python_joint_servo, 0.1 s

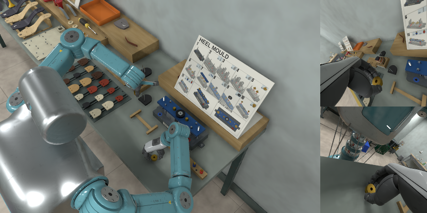R joints 53 19 -55 85 83 -95 -81, 403 -57 24, 0 0 -100, -71 71 0, 25, tips 15 24 124, 24 63 125, 6 64 126. L joints 113 24 -102 106 78 -109 138, 490 156 228, 0 0 -100, -50 -87 0, 21, tips 15 -29 124, 25 -65 125, 6 -64 125. Torso joints 291. Base. Camera 10 -560 1176, 41 48 -78, 75 -66 -1
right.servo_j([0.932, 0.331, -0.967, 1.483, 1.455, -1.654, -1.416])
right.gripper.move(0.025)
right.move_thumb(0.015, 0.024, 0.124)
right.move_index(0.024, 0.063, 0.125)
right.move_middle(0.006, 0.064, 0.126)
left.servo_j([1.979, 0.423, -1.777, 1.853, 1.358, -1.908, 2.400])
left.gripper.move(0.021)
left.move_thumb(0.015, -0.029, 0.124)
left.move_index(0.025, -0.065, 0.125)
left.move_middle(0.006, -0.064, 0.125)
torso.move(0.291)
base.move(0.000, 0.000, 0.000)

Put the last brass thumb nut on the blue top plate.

right.gripper.move(0.008)
right.move_thumb(0.016, 0.040, 0.120)
right.move_index(0.023, 0.058, 0.124)
right.move_middle(0.006, 0.059, 0.123)
left.gripper.move(0.006)
left.move_thumb(0.017, -0.042, 0.121)
left.move_index(0.023, -0.056, 0.123)
left.move_middle(0.006, -0.060, 0.124)
